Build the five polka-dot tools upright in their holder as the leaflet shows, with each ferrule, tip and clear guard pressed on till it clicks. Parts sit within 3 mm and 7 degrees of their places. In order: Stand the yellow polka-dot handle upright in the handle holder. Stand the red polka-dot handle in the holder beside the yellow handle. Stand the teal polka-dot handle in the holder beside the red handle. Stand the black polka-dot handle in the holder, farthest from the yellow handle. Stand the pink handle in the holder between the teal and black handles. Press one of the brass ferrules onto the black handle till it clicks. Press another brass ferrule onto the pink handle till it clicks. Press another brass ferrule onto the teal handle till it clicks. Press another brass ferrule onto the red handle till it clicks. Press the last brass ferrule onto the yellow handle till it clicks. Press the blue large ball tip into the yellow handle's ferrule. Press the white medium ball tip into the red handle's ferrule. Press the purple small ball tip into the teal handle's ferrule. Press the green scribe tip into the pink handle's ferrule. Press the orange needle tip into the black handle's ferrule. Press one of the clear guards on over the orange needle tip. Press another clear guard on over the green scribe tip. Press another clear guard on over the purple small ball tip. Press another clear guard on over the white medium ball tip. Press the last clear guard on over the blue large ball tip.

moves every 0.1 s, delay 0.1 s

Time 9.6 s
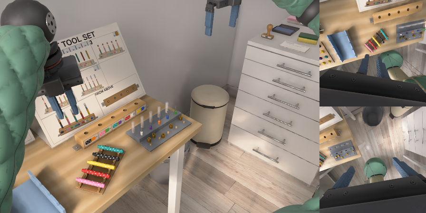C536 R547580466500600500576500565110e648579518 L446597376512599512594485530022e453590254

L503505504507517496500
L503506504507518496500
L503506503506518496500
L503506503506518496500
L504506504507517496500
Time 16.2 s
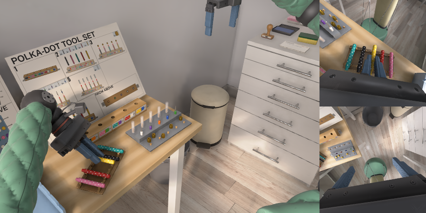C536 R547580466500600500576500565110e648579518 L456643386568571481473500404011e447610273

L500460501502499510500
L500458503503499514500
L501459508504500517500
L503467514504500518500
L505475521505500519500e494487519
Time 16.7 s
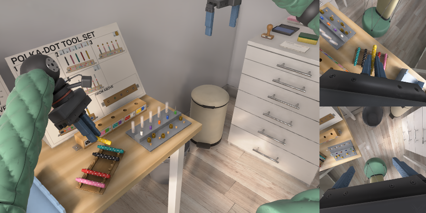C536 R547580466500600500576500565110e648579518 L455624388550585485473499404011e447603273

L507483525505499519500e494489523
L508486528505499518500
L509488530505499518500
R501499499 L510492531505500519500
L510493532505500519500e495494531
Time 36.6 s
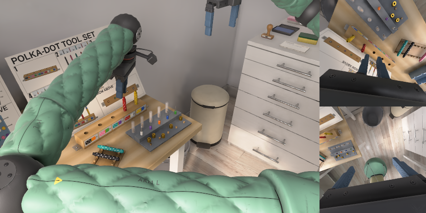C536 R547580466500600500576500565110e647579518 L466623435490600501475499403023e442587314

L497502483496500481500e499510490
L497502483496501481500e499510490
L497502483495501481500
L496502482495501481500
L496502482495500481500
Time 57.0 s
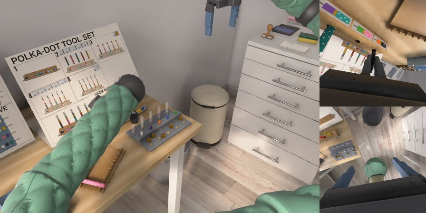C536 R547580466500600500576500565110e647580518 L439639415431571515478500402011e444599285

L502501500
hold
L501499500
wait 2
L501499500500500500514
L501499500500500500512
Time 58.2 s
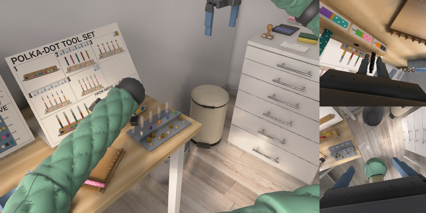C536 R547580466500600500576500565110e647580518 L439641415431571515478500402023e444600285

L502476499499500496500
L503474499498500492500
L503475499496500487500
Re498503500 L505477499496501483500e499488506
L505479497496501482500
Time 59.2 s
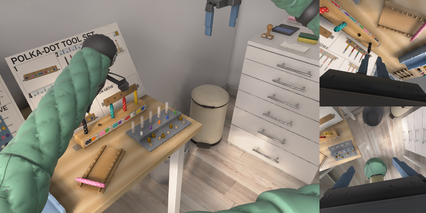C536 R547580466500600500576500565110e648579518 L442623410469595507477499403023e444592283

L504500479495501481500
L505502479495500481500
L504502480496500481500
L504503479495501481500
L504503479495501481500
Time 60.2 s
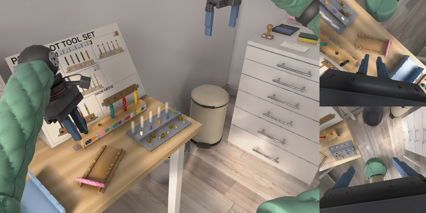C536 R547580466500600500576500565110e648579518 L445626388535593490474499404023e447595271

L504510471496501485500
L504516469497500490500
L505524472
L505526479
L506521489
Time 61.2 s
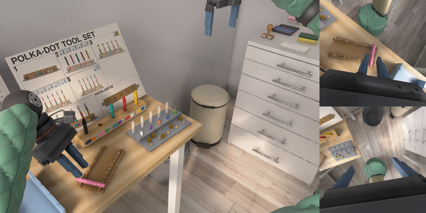C536 R547580467500600500576500565110e648580518 L447640371555582484473500404023e451599258

hold
L503503499
L505508498
L508514498
L509517498
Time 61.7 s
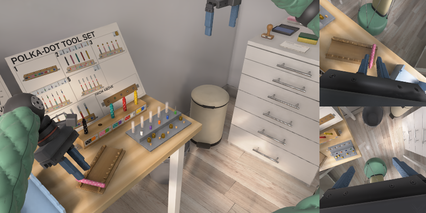C536 R547580466500600500576500565110e648580518 L449643371555582484473500404023e451599257

L506516498
L503512498
L502507499
L502502500
hold
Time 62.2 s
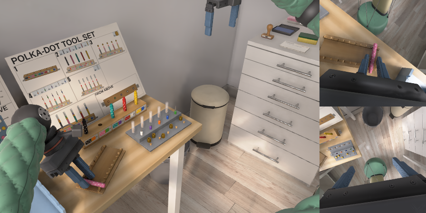C536 R547580466500600500576500565110e648580518 L451650370555582484473500404023e452601256

L501498500500501500477
hold
L501498500500500500500
hold
L501497500
L501491500
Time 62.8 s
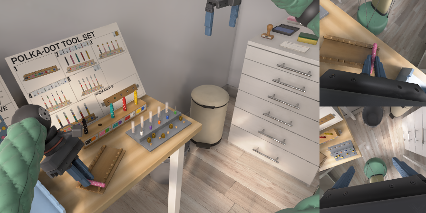C536 R547580466500600500576500565110e648580518 L451650370555582484472500404011e452601256

L501483500e498497504
L501479500e498495504
L501476500500500502500e498496504
L500469500501500506500e499494501
L499462501503500511500e499491501
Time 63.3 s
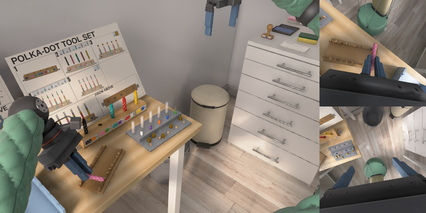C536 R547580466500600500576500565110e648579518 L451643370554582484472500404011e452599256

L498462502504500516500e500489498
L497466503504499518500
L497472507505499519500
L498475512505500519500
L499478517505500519500
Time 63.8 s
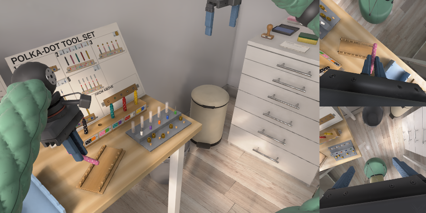C536 R547580466500600500576500565110e648580518 L449626372530595491473499404011e453593254

L500482521504499519500
L500485524505499520500
L500487525505500520500
L500489526505500519500
L501491528505499520500
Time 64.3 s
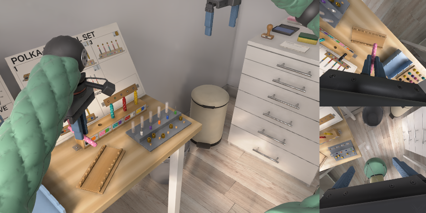C536 R547580466500600500576500565110e648580518 L448617383496600500474499403011e450591260

L501493528505499520500
L501494529505500520500e491498526
L501494529505500520500
L501495527505499519500
L501495528505499520500
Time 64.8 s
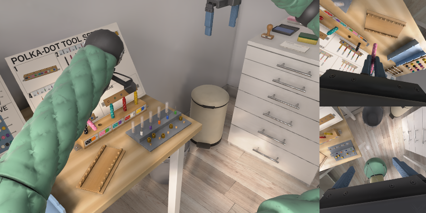C536 R547580466500600500576500565110e648579518 L448614397462592508476498403011e446590272

L501495528505500520500
L502495529505500520500
L502495529505499520500
L504496534505499519500
L505499540504500518500
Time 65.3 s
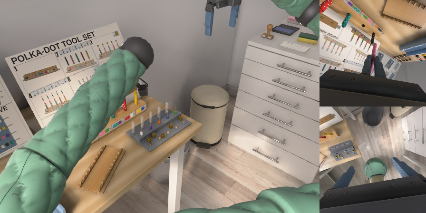C536 R547580466500600500576500565110e648579518 L448613412433572515478499403011e443591287

L506507542503500513500
L506516539502500507500e498509543
L505527526e500512530
L503531513
L502528504
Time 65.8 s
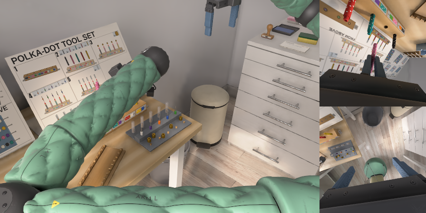C536 R547580467500600500576500565110e647579518 L450619431420558517478500402011e442595307

L502520500
L502509499
hold
hold
L501498500
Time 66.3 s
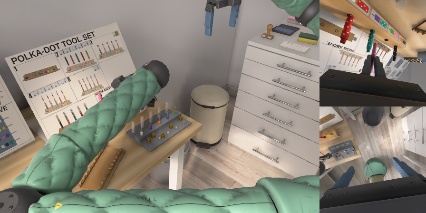C536 R547580466500600500576500565110e648579518 L450629432420558518478500402011e442599308

hold
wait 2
L500500493500500501500
L499502486
L498504483
L498505485
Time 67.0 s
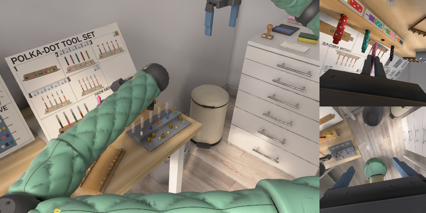C536 R547580466500600500576500565110e647579518 L450630429420557518478500402011e442599305

L499506489500500501500
L500507493
L501508498
L501508500
L501511500
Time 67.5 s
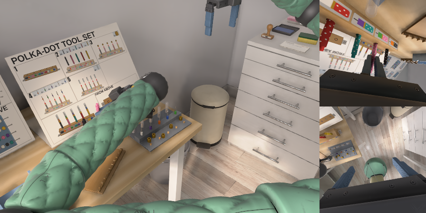C536 R547580466500600500576500565110e648579518 L449634425420557518478500402011e442601300

L501514500
L501513500
L501510500
L501504500
L501501500
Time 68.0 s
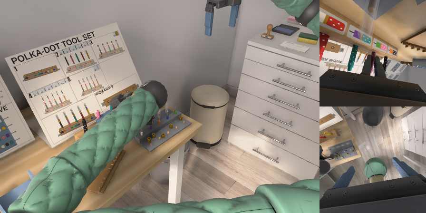C536 R547580466500600500576500565110e647579518 L449641425420557518478500402011e443604300

hold
hold
L501499500500500500514
L501499500500500500512
hold
hold
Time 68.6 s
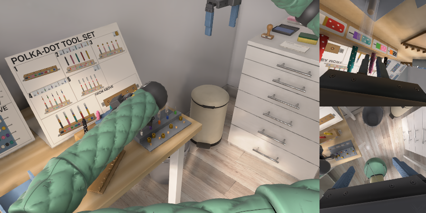C536 R547580466500600500576500565110e647579518 L449641425420557518478500402025e443604300

L502496500
L502489499
L502481499
L501477500e499491504
L501477500501499499500e499491504
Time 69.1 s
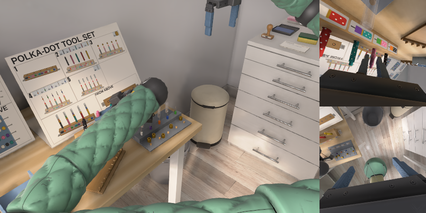C536 R547580466500600500576500565110e647579518 L449637425420557518478500402023e443603299

L501478499502495498500e499493508
L501480498503492497500
L504483498505488495500
L507486497507485494500
L509490496508483494500
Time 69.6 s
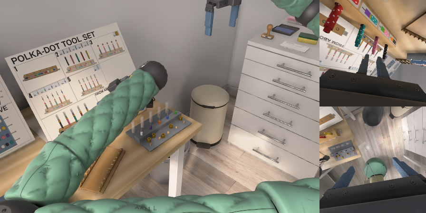C536 R547580466500600500576500565110e647579518 L449627424421561511491507401023e442599302

L511493495508482494500e500499519
L511496495507483493500e499488515
L511496494507482493500e499480514
L512497494508482493500e499474511
Re498503500 L513497495508483493500e500474511
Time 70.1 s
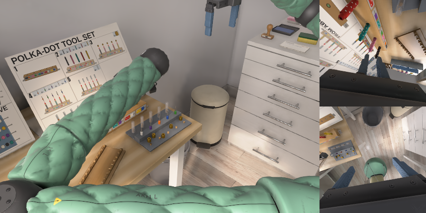C536 R547580466500600500576500565110e647580518 L454625421428569496524519405023e442595309

L513497495508483493500e501477510
L513499496507483493500e501480510
L512499496507483493500e501478507
L513498496508482493500e501478505
L513498495508482493500e502477504
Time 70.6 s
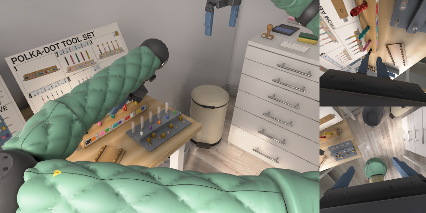C536 R547580466500600500576500565110e647580518 L460625419440579486554527420023e442582311

L513499496508483493500e503476504
L513499497508483493500e503476502
L514499497508483493500e504474502
L514499497508483493500e504475500
L513499497507483493500e504478500
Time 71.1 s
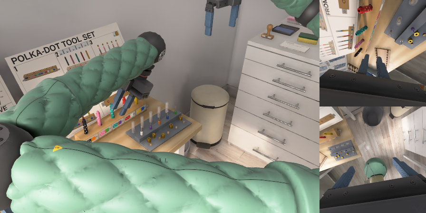C536 R547580466500600500576500565110e647579518 L466626417456588481579528446023e444568311

L513499497508483492500e502490497
L514499497508483492500e500501496
L514499497508483493500e498507494
L513499497508483493500e499508496
L513500497508483493500
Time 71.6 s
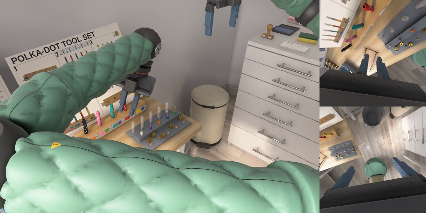C536 R547580466500600500576500565110e647580518 L473626416473595483595523477023e445563307

L513500497508483493500
L513499498508483493500
L513499498507483493500
L515499498507483493500
L516500498508483493500
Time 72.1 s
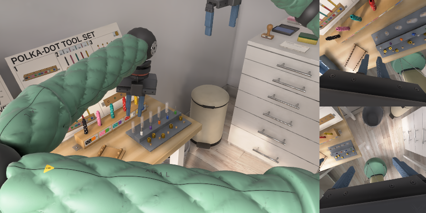C536 R547580466500600500576500565110e647580518 L479627414490599490599511509023e444567301

L517502497507484494500
L518504496506487495500
L519512496504491496500
L519520495502496498500
L514521496
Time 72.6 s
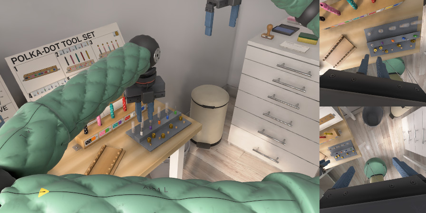C536 R547580466500600500576500565110e647580518 L488631412500600499595500532023e444571295

L508517498
L503508499
hold
hold
hold
hold
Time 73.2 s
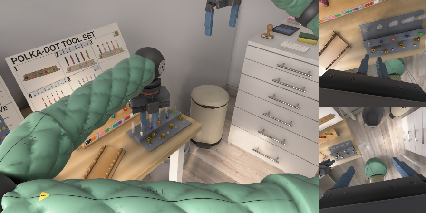C536 R547580466500600500576500565110e647580518 L490637411500600500595500532023e443575295

L501504500501499500500
L501510500
L501518499
L501521500
L502520500
L502516500
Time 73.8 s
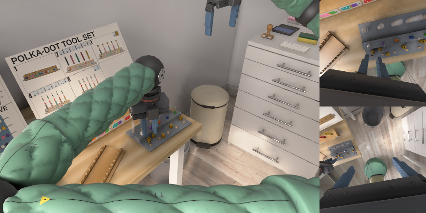C536 R547580466500600500576500565110e647580518 L490644411500600500594500533023e443578295

L501513500
L501511499
L501506500
L501502500
hold
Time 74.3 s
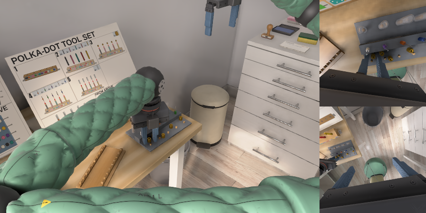C536 R547580466500600500576500565110e647580518 L490651412500600501594500533023e443581295

L501499500500500500477
hold
hold
hold
L501497500
L502492499
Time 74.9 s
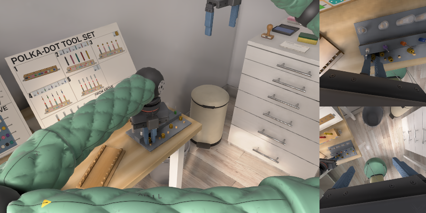C536 R547580466500600500576500565110e647580518 L490652412500600501594499533012e443582295

L502485499
L501477500
L500469500500498500500e501487502
L501459500500494500500e502482503
L500451500500491500500e502481501
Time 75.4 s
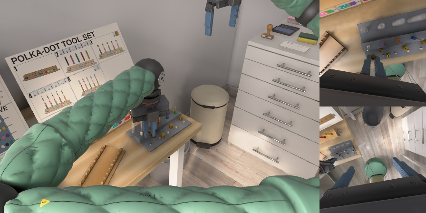C536 R547580466500600500576500565110e647580518 L490643411500600501594499534012e443578295

L492452500499489500500
L482459500499488500500
L466472500500487500500
L453483500500486500500
L445492499500485500500e501502490
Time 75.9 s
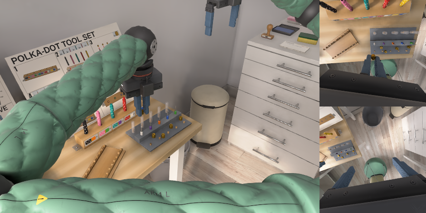C536 R547580466500600500576500565110e647580518 L483622412501600500586499552012e444571291

L444497500500485501500e501500495
L442498501500486501500
L445499501500488501500
L451502501500492501500
L462506502
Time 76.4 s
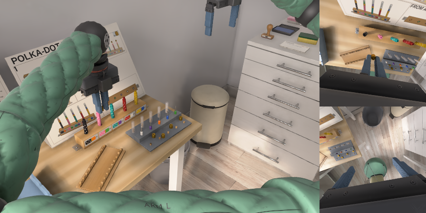C536 R547580466500600500576500565110e647580518 L453621412501600500570499572012e445572286

L476510503500499501500
L488511503
L497507502
hold
hold
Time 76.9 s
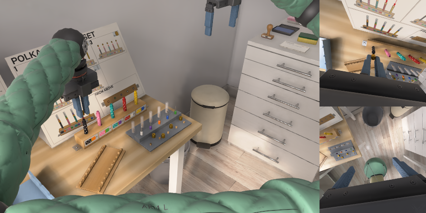C536 R547580466500600500576500565110e648580518 L441626413500600500567500574012e444574287

L501498500
hold
hold
hold
L502499500
L502501500
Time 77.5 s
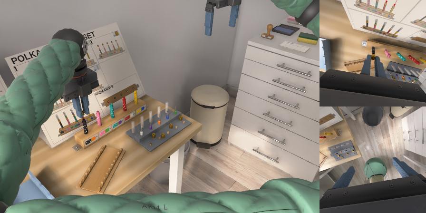C536 R547580466500600500576500565110e647580518 L441626413500600500567500574012e444574287

L502503500
L501504500
L501503500500500501500
L501503500
L502503500e499500506
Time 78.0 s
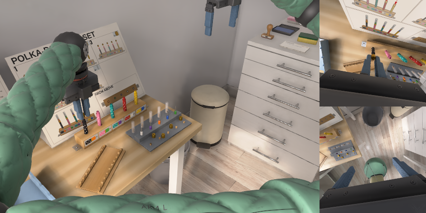C536 R547580466500600500576500565110e647580518 L441628414500600500567500574012e444575287

L501504500e499500506
L501504500
L501503500
L501503500
L501503500
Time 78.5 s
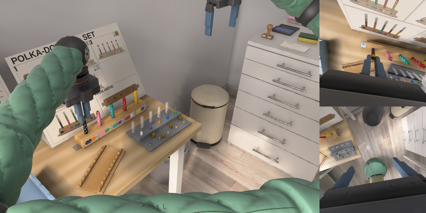C536 R547580466500600500576500565110e648580518 L441631414500600500567500574012e444575287

L502503500
L502503500
L501503500
hold
hold
